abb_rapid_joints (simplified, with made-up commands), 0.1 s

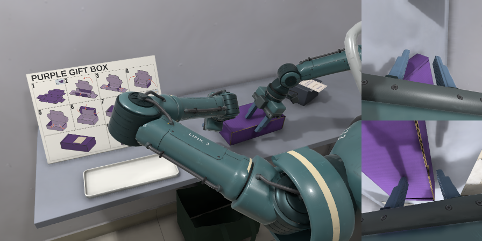R joints 103 23 -115 93 101 -47 -30, 507 -12 907, 17 35 -92, -98 -6 -20, 56. L joints 115 45 -124 123 46 -57 -19, 521 166 970, 71 -8 -70, 63 -38 68, 47. Torso joints 365. Base. Camera -182 501 1569, 74 -26 -62, -34 -94 -1
T_ROB_R: MoveAbsJ [102.8,23.4,-114.8,93.2,101.1,-47.1,-30.0], v10, fine, tool0;
T_ROB_R: g_MoveTo 56.0;
T_ROB_L: MoveAbsJ [114.9,45.4,-124.0,122.6,46.1,-56.8,-18.6], v10, fine, tool0;
T_ROB_L: g_MoveTo 46.6;
Set_torso [365.2];
Set_base [0.0,0.0,0.0];

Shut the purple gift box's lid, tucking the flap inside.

T_ROB_R: MoveAbsJ [104.5,25.1,-112.8,93.9,103.8,-50.7,-31.4], v80, fine, tool0;
T_ROB_R: g_MoveTo 55.7;
T_ROB_L: MoveAbsJ [114.5,44.2,-123.6,122.0,46.3,-57.1,-18.1], v50, fine, tool0;
